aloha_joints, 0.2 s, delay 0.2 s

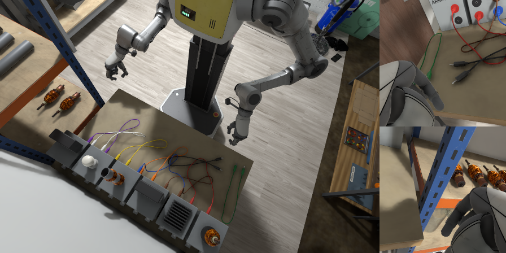R joints -34 11 -12 134 -12 -65 49, 326 -330 847, 12 17 -98, 82 -57 0, 13, tips 16 30 122, 18 72 124, 7 47 80, -11 44 71. L joints -28 45 -33 133 -19 -67 91, 327 330 849, 12 -17 -98, -82 -58 0, 13, tips 16 -30 122, 18 -71 124, 7 -47 80, -11 -43 71. Torso joints 841. Base. Camera 740 256 1720, -38 -13 -92, -48 87 8
[-0.492, 0.793, -0.576, 2.325, -0.323, -1.171, 1.593, 0.13, 0.016, -0.030, 0.122, 0.018, -0.071, 0.124, 0.007, -0.047, 0.080, -0.011, -0.043, 0.071, -0.596, 0.198, -0.204, 2.338, -0.216, -1.126, 0.852, 0.13, 0.016, 0.030, 0.122, 0.018, 0.072, 0.124, 0.007, 0.047, 0.080, -0.011, 0.044, 0.071, 0.841, 0.000, 0.000, 0.000]

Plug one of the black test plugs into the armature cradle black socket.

[-0.491, 0.793, -0.576, 2.324, -0.323, -1.170, 1.593, 0.13, 0.016, -0.030, 0.122, 0.017, -0.072, 0.124, 0.007, -0.047, 0.080, -0.011, -0.043, 0.071, -0.596, 0.197, -0.205, 2.338, -0.217, -1.126, 0.852, 0.13, 0.017, 0.029, 0.122, 0.018, 0.072, 0.124, 0.007, 0.047, 0.079, -0.011, 0.044, 0.070, 0.841, 0.000, 0.124, 0.000]
